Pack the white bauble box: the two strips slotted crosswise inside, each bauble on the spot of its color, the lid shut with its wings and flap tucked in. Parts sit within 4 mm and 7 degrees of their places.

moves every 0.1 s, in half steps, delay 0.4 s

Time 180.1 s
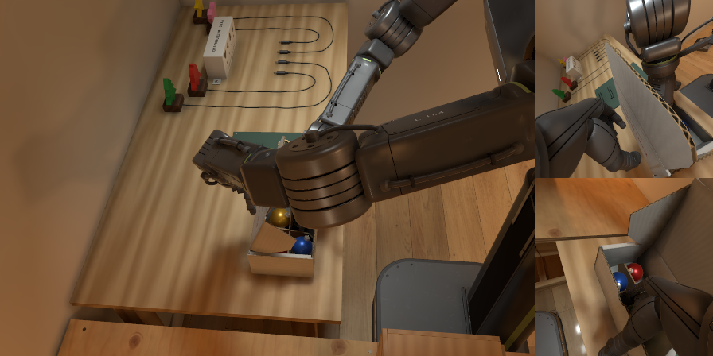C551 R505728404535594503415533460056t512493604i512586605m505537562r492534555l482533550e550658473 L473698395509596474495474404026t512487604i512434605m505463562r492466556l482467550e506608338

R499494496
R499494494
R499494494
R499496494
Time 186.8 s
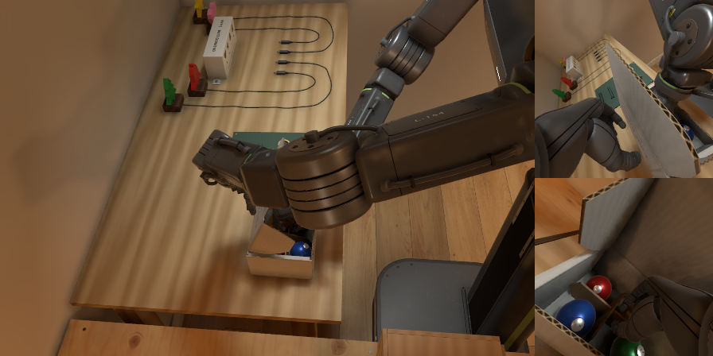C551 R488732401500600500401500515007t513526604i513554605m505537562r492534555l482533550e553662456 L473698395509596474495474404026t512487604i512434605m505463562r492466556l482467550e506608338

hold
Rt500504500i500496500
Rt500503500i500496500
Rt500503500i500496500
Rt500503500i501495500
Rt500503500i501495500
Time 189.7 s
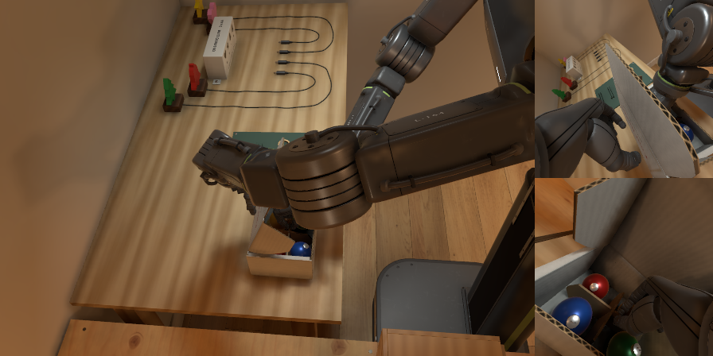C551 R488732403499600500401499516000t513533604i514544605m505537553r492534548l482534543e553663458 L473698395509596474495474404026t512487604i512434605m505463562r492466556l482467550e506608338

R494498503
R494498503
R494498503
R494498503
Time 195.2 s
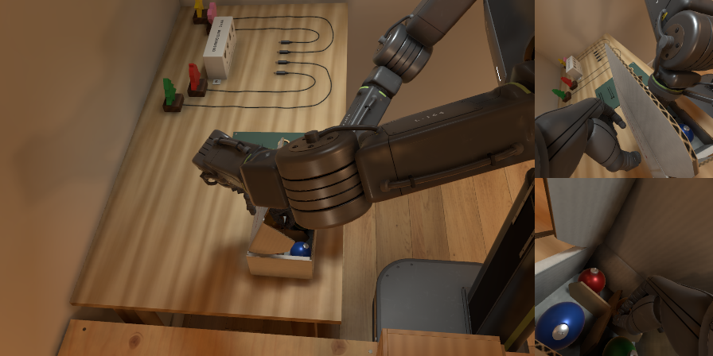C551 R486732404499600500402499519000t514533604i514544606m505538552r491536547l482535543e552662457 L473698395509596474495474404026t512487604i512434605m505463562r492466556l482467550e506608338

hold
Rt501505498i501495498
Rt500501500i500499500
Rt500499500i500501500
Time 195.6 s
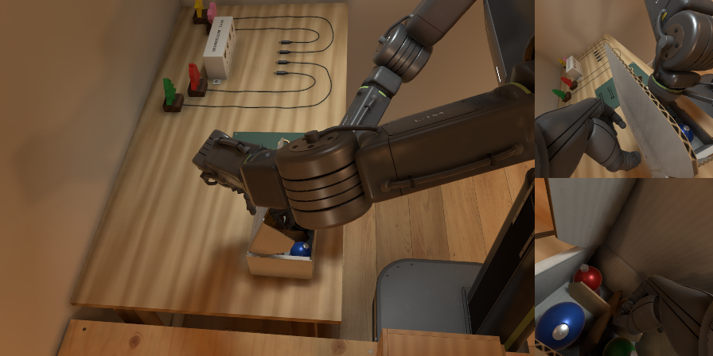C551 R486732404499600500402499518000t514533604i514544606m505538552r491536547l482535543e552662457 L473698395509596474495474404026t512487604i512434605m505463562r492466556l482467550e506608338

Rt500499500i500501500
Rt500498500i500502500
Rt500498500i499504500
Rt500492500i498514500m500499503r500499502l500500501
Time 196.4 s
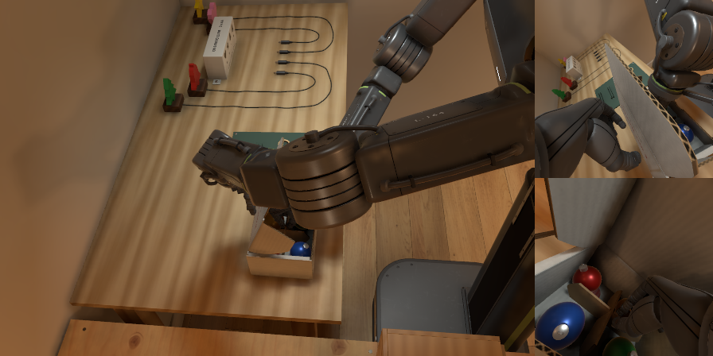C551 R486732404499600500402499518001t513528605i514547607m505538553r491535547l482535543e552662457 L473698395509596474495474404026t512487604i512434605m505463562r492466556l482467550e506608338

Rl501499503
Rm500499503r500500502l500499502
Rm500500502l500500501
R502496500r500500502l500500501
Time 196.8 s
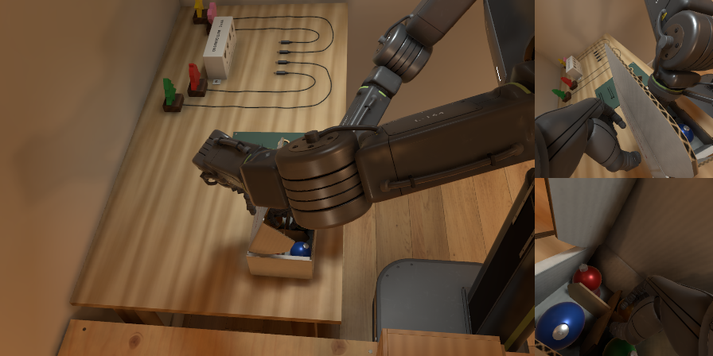C551 R486732403499600500402499518011t513523604i513557605m505537558r491535552l482533548e552662457 L473698395509596474495474404026t512487604i512434605m505463562r492466556l482467550e506608338

R502492500m500501501
R502488500m500501501
R504484503
R506478501
R510472497
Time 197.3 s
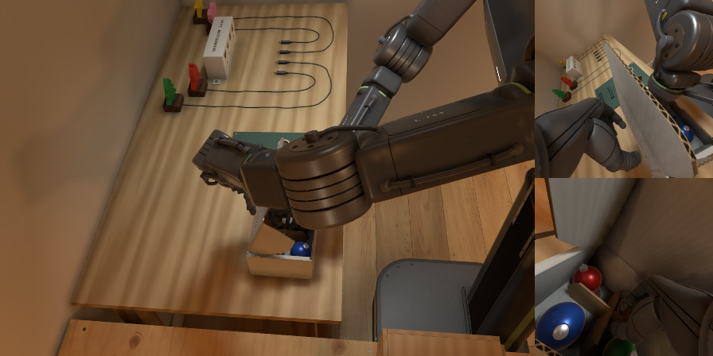C551 R486732403499600500402499518009t512524604i513555605m505536562r491534555l482533550e552662457 L473698395509596474495474404026t512487604i512434605m505463562r492466556l482467550e506608338

R515468494
R519468494
R517472494
hold
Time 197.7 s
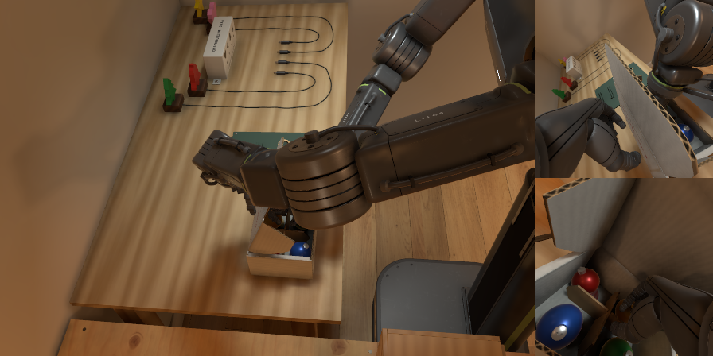C551 R487729403499600500402499518009t512524604i513555605m505537562r491534555l482533550e552662458 L473698395509596474495474404026t512487604i512434605m505463562r492466556l482467550e506608338

hold
hold
hold
R504494499498494500500
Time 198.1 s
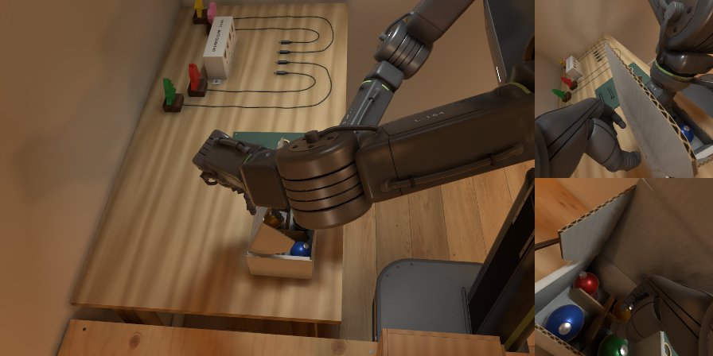C551 R489725402499600500402499518009t512524604i513555605m505537562r491534555l482533550e553662460 L473698395509596474495474404026t512487604i512434605m505463562r492466556l482467550e506608338

R508490497496486497500
R513482496495476495500
R517478492495468493500
R517476490491462493500
R520478487489460492500
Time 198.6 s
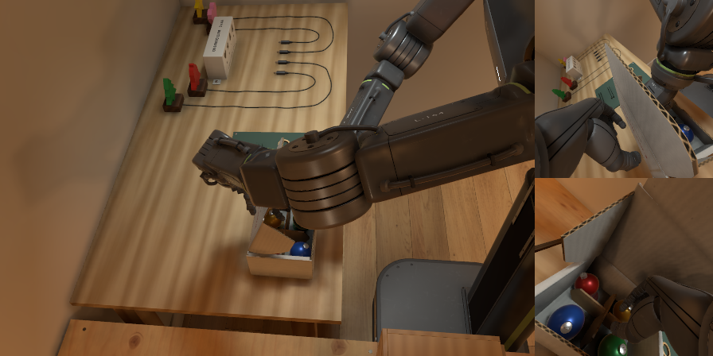C551 R489724402500600500401500516009t512524604i513555605m505537562r491534555l482533550e553662461 L473698395509596474495474404026t512487604i512434605m505463562r492466556l482467550e506608338

R518482484485460494500e488484543
R517484482480462495500
R515488482476464495500
R515490482476466495500
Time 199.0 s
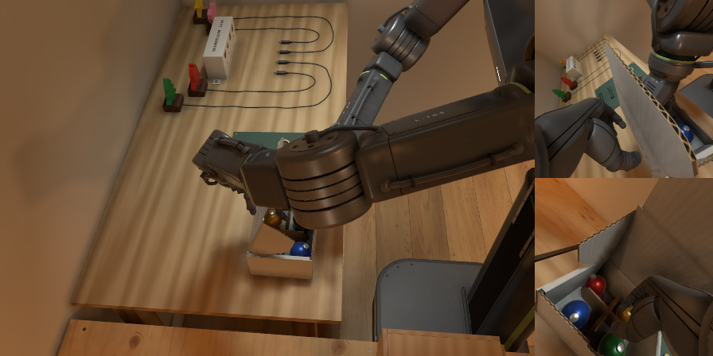C551 R492721400504600496400504497009t512524604i513555605m505537562r491534555l482533550e552661467 L473698395509596474495474404026t512487604i512434605m505463562r492466556l482467550e506608338

R512492484478470495500
R510494487484476496500
hold
R504498497494494499500
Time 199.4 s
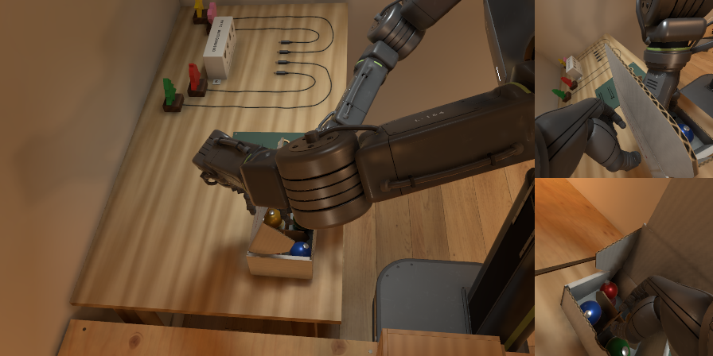C551 R494719397509599486403505476009t512524604i513555605m505537562r491534555l482533550e551659473 L473698395509596474495474404026t512487604i512434605m505463562r492466556l482467550e506608338

hold
hold
hold
hold
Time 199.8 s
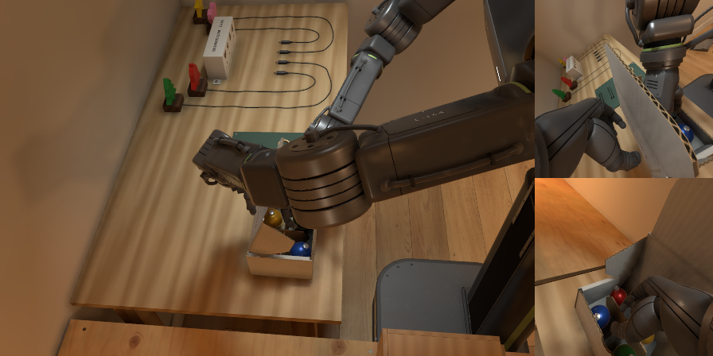C551 R495718395512597481406505466009t512524604i513555605m505537562r491534555l482533550e550658475 L473698395509596474495474404026t512487604i512434605m505463562r492466556l482467550e506608338

Rt512504500i500510501m500499504r500500501
Rt533520493i500533498m499508525r500498513l501498504
Rt542535481i504552487m497543543r498519540l498506524
Rt531547468i509552477m497581527r493562541l489535537
Rt504549462i505533479m500581501r494588512l483566520
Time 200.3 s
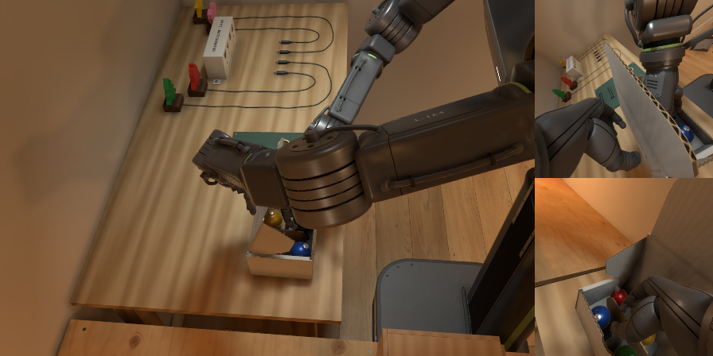C551 R495718395512597480406504466009t514524604i513556606m505536563r491534555l482533550e550658475 L473698395509596474495474404026t512487604i512434605m505463562r492466556l482467550e506608338

Rt495532474i506515488l485561502
Ri503506494r500527488l494532492
Rt494503499i503499501m500501500r501503497l499509494
Rt495495508i503491508m500459516r501481511l500495503
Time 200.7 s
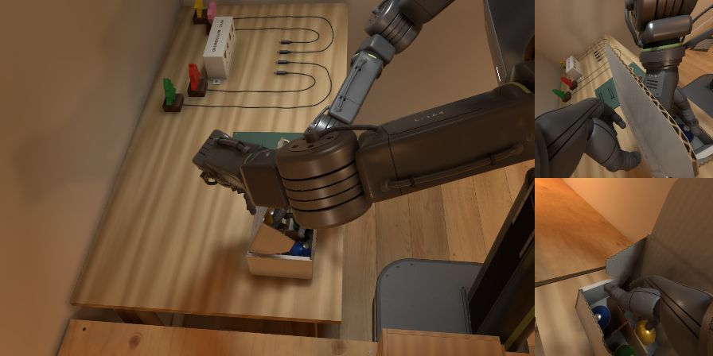C551 R495718395512597480406504466027t559570575i519614588m502607602r486587602l471562588e550658475 L473698395509596474495474404026t512487604i512434605m505463562r492466556l482467550e506608338

Rt490488513i502480516m500419500r504438508l506465509
Rt484483514i502482513m501418465r506418477l514438490
Rt483486509i501482510m501449451r505437451l515444466
Rt487491504i500490505l513471461
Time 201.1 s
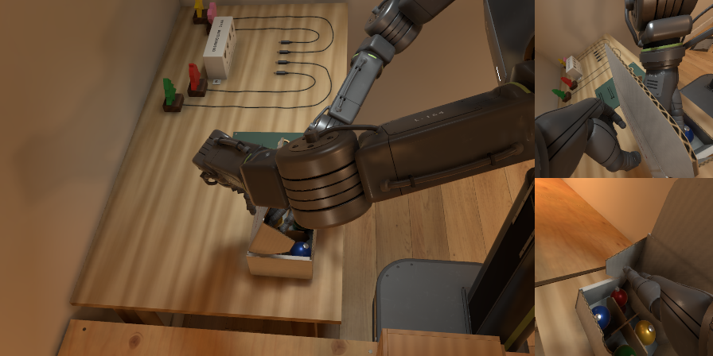C551 R495718395512597480406504466012t547583568i523613588m504602603r486606594l466593580e550658475 L473698395509596474495474404026t512487604i512434605m505463562r492466556l482467550e506608338

Rt493497500m500498488
Rt498498501m500500494r500502496l501500492
R502500500m500501496r500500499l500500497
R501512496t500498501r500500499
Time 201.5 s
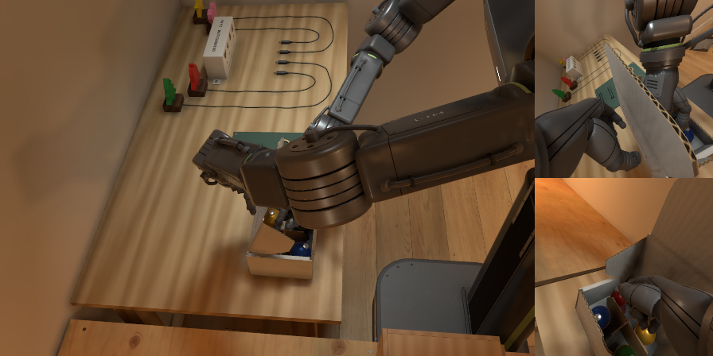C551 R495718395512597480406504466000t530568579i524594601m504533560r492531555l482531556e550658475 L473698395509596474495474404026t512487604i512434605m505463562r492466556l482467550e506608338

R499524490t500499500l500500498
R498536484500500502500
R499542480497500504500
R499542480
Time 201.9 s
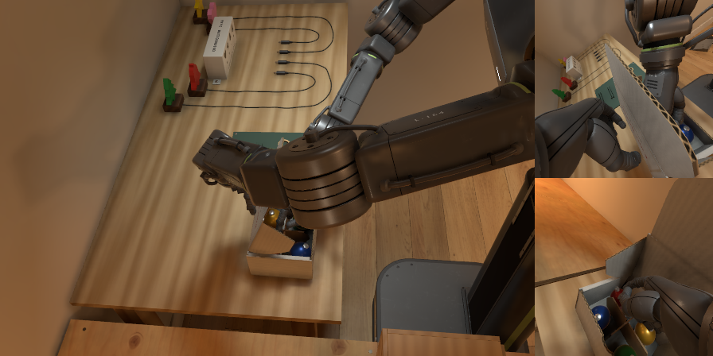C551 R495718395512597480406504466000t528566580i524593602m504534554r492531550l482531547e550658475 L473698395509596474495474404026t512487604i512434605m505463562r492466556l482467550e506608338

R498538484497500504500
R498532488
R497528490
R499526492
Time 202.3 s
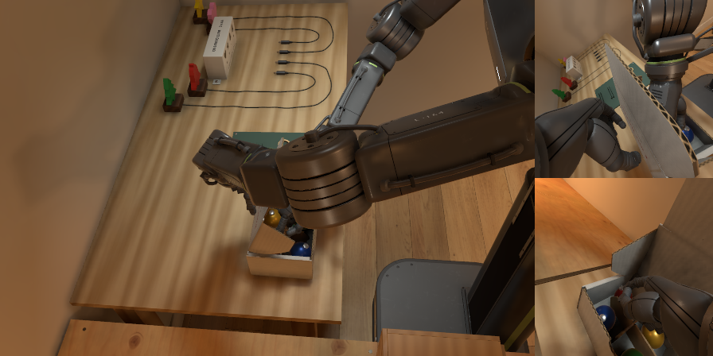C551 R494725392511597479406503466000t528566579i524592602m504534554r492531549l482531546e551660470 L473698395509596474495474404026t512487604i512434605m505463562r492466556l482467550e506608338

R499522494
R501518496
R501514496
R502514498
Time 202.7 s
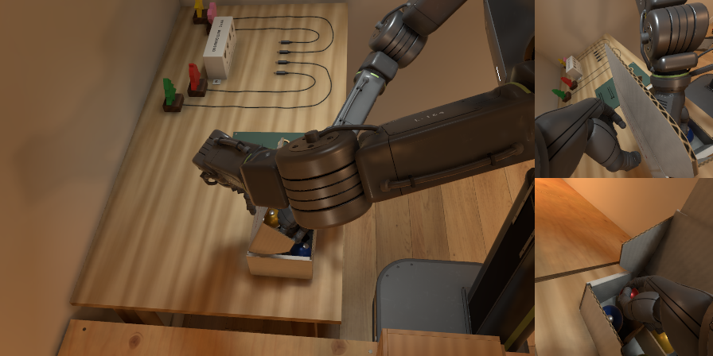C551 R494730390510597478406502466000t528566579i524592602m504534554r492531549l482531546e551661466 L473698395509596474495474404026t512487604i512434605m505463562r492466556l482467550e506608338

R502512498
hold
hold
R500498502
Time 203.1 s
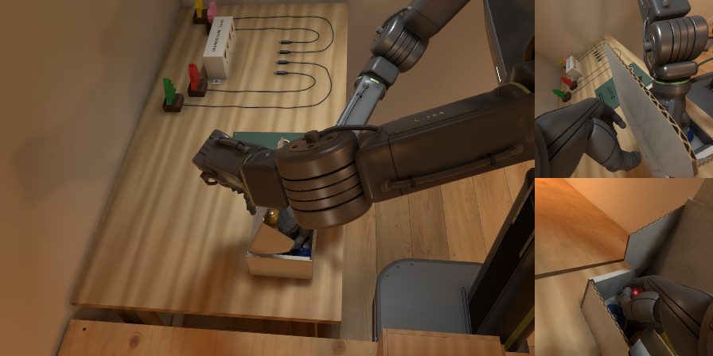C551 R493733389510597478406502466000t528566579i524592602m504534554r492531549l482531546e552661464 L473698395509596474495474404026t512487604i512434605m505463562r492466556l482467550e506608338

hold
R497496504
R497496504
R497496506
R497496506
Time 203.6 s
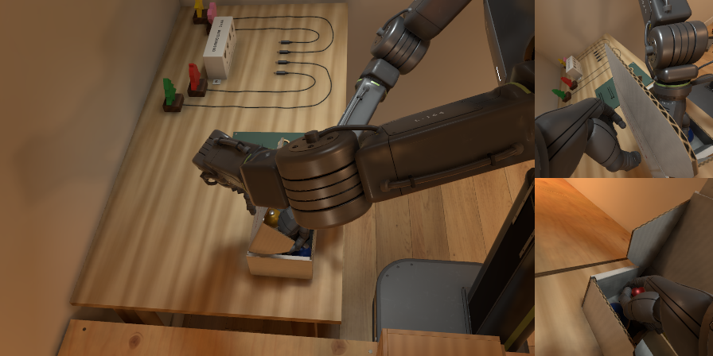C551 R493734389510597478406502466000t528566579i524592602m504534554r492531549l482531546e552661463 L473698395509596474495474404026t512487604i512434605m505463562r492466556l482467550e506608338

R499496506
R499496506
R501496506
R501496506
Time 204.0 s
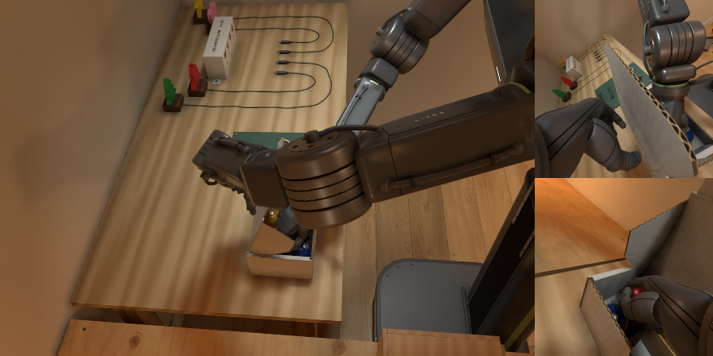C551 R493734389510597478406502466000t528566579i524592602m504534554r492531549l482531546e551661463 L473698395509596474495474404026t512487604i512434605m505463562r492466556l482467550e506608338

R501496506
R501496506
R501496506
R501496506
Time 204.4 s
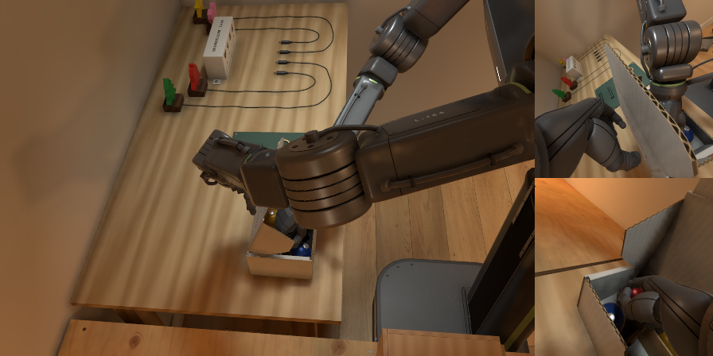C551 R492733390510597478406502466000t528566579i524592602m504534554r492531549l482531546e551661464 L473698395509596474495474404026t512487604i512434605m505463562r492466556l482467550e506608338

R501496506
R501496506
R501496506
R501496508
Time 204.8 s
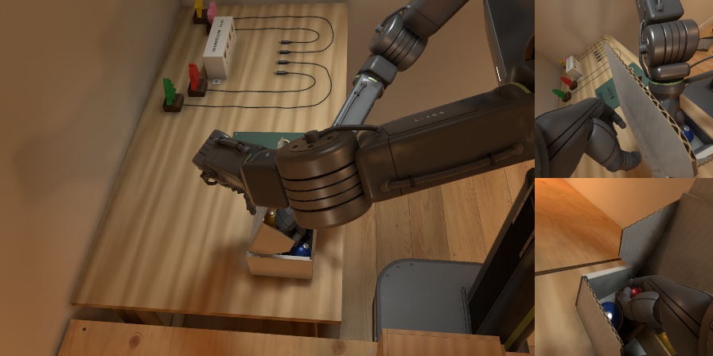C551 R492733391510597478406502466000t528566579i524592602m504534554r492531549l482531546e551661465 L473698395509596474495474404026t512487604i512434605m505463562r492466556l482467550e506608338

hold
R501498506
R503498506
R503496506
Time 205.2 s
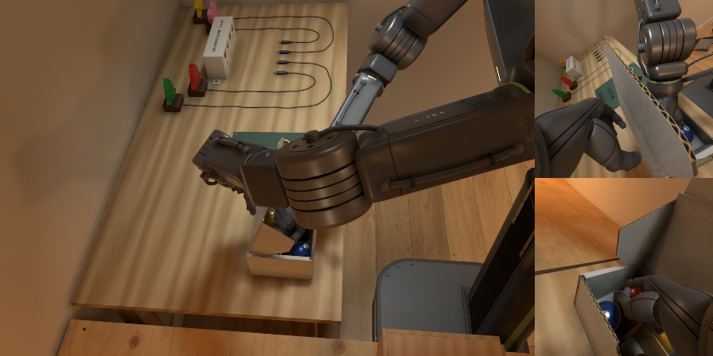C551 R492732392510597478406502466000t528566579i524592602m504534554r492531549l482531546e551660466 L473698395509596474495474404026t512487604i512434605m505463562r492466556l482467550e506608338

R501496506
R501496506
R501498508
R501498508
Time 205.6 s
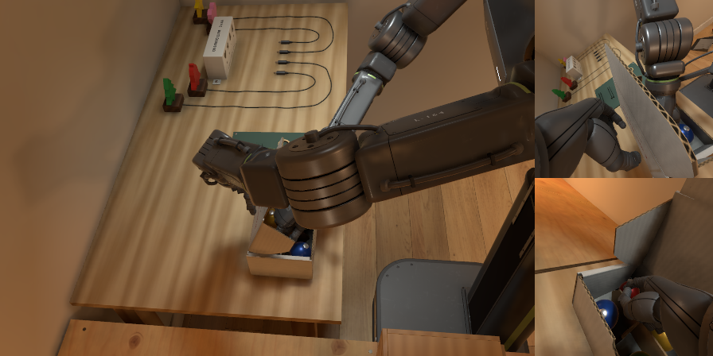C551 R492732393510597478406502466000t528566579i524592602m504534554r492531549l482531546e551660467 L473698395509596474495474404026t512487604i512434605m505463562r492466556l482467550e506608338

Re493494505
R501496506
R501496506
R501496506
